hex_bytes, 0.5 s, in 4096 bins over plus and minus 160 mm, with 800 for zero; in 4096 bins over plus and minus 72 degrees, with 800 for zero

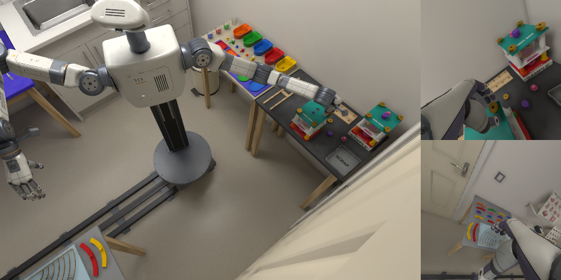R -673 871 312, 0 100 0, 30 0 -95, 96, tips 15 -12 123, 21 106 124, 4 106 125, -13 107 122, -28 104 102. L 527 1111 730, 1 100 -1, -79 0 -62, 33, tips 15 -23 124, 24 -71 125, 6 -70 125, -10 -40 66, -22 -40 58. Base. Camera 1276, -5 88 47, 100 6 0

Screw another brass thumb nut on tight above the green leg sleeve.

8008008008008008000008008008008008008008008008008008008008008008008038077FF7FE804612D2C8017A980080086F8017FF85A800800800800800800800800800800
